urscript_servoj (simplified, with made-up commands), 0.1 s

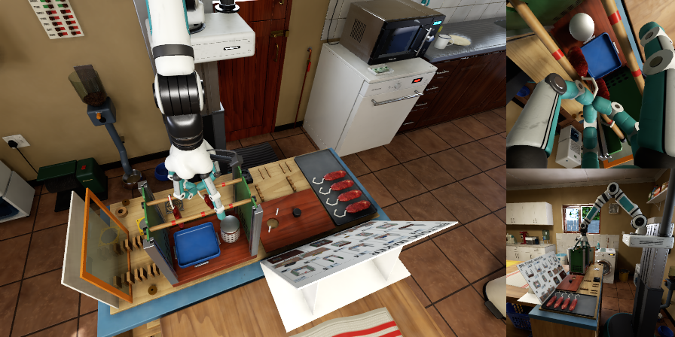R joints 9 35 108 -3 33 79, 582 -89 273, 7 -4 -100, 9 -100 5, 2, tips 0 -8 133, 90 -29 145, 7 7 133, -6 7 133, -89 -29 145. Torso joints 987. Base. Camera 940 -98 757, -60 25 -76, 35 94 4
servoj([0.1557, 0.6040, 1.8855, -0.0558, 0.5785, 1.3738])
rq_move(252)
set_thumb([0.000, -0.008, 0.133])
set_index([0.090, -0.029, 0.145])
set_middle([0.007, 0.007, 0.133])
set_ring([-0.006, 0.007, 0.133])
set_little([-0.089, -0.029, 0.145])
set_torso([0.987])
set_base([0.000, 0.000, 0.0000])

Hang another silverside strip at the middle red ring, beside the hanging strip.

rq_move(250)
set_thumb([0.000, -0.009, 0.133])
set_index([0.089, -0.029, 0.145])
set_middle([0.008, 0.008, 0.133])
set_base([0.000, 0.000, -0.0001])
